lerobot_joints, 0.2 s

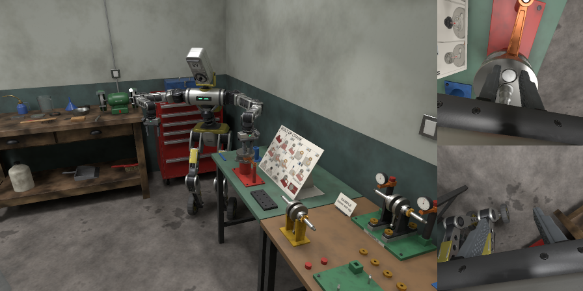R joints 63 80 -63 127 -93 92 -134, 327 -321 132, 0 1 -100, 0 -100 -1, 70. L joints 88 41 -81 48 -96 94 37, 574 389 163, 1 0 -100, 51 -86 1, 30. Torso joints 378. Base. Camera 2115 587 850, -90 -22 -39, -23 97 -2
{"right_j1.pos": 62.8, "right_j2.pos": 80.4, "right_j3.pos": -63.2, "right_j4.pos": 127.2, "right_j5.pos": -93.5, "right_j6.pos": 92.4, "right_j7.pos": -134.2, "right_grip.pos": 64, "left_j1.pos": 88.2, "left_j2.pos": 41.2, "left_j3.pos": -81.1, "left_j4.pos": 48.1, "left_j5.pos": -96.2, "left_j6.pos": 94.3, "left_j7.pos": 37.0, "left_grip.pos": 27, "t1.pos": 377.8, "forward.pos": 0.0, "left.pos": 0.0, "turn_left.pos": 0.0}

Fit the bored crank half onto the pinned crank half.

{"right_j1.pos": 63.1, "right_j2.pos": 80.1, "right_j3.pos": -63.1, "right_j4.pos": 127.1, "right_j5.pos": -93.2, "right_j6.pos": 92.9, "right_j7.pos": -134.2, "right_grip.pos": 64, "left_j1.pos": 87.5, "left_j2.pos": 41.2, "left_j3.pos": -81.3, "left_j4.pos": 48.3, "left_j5.pos": -95.9, "left_j6.pos": 94.1, "left_j7.pos": 37.2, "left_grip.pos": 27, "t1.pos": 376.5, "forward.pos": 0.0, "left.pos": 0.0, "turn_left.pos": 0.0}
